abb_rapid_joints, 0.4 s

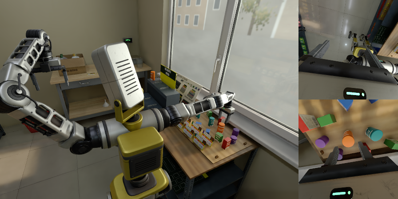R joints 27 95 -62 34 -58 76 -156, 162 -781 145, 0 0 -100, 100 3 0, 60. L joints 8 146 26 86 -29 115 -159, 271 298 584, 0 0 -100, 0 -100 0, 110. Torso joints 469. Base. Camera -532 165 874, 80 -36 -48, -41 -91 0
T_ROB_R: MoveAbsJ [26.8,95.3,-61.7,34.0,-57.6,75.5,-155.7], vmax, fine, tool0;
T_ROB_R: g_MoveTo 60.2;
T_ROB_L: MoveAbsJ [8.2,146.1,26.1,86.2,-28.6,115.1,-158.8], vmax, fine, tool0;
T_ROB_L: g_MoveTo 110.0;
Set_torso [468.8];
Set_base [0.0,0.0,0.0];

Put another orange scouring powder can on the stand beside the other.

T_ROB_R: MoveAbsJ [25.8,90.4,-63.5,29.5,-55.9,72.9,-157.7], vmax, fine, tool0;
Set_base [0.1,0.0,0.0];
